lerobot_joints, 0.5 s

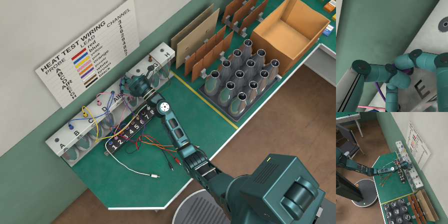R joints 26 32 72 101 -14 86, 739 -255 258, 91 -16 -39, -38 14 -92, 14, tips 0 17 119, 12 7 137, -13 8 137. Torso joints 649. Base. Camera 204 224 1505, 21 -33 -92, -84 -54 1
{"j1.pos": 26.3, "j2.pos": 32.0, "j3.pos": 72.4, "j4.pos": 101.1, "j5.pos": -13.6, "j6.pos": 86.4, "grip.pos": 9, "thumb_x.pos": 0.0, "thumb_y.pos": 17.0, "thumb_z.pos": 119.1, "index_x.pos": 11.9, "index_y.pos": 6.9, "index_z.pos": 137.5, "middle_x.pos": -13.1, "middle_y.pos": 7.6, "middle_z.pos": 137.4, "t1.pos": 648.8, "forward.pos": 0.0, "left.pos": 0.0, "turn_left.pos": 0.0}

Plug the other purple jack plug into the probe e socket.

{"j1.pos": 26.2, "j2.pos": 31.5, "j3.pos": 80.1, "j4.pos": 61.1, "j5.pos": -16.3, "j6.pos": 123.4, "grip.pos": 22, "thumb_x.pos": 0.0, "thumb_y.pos": -30.0, "thumb_z.pos": 137.8, "index_x.pos": 18.3, "index_y.pos": 11.2, "index_z.pos": 136.3, "middle_x.pos": -18.5, "middle_y.pos": 10.5, "middle_z.pos": 136.9, "t1.pos": 648.8, "forward.pos": 0.0, "left.pos": 0.0, "turn_left.pos": 0.0}
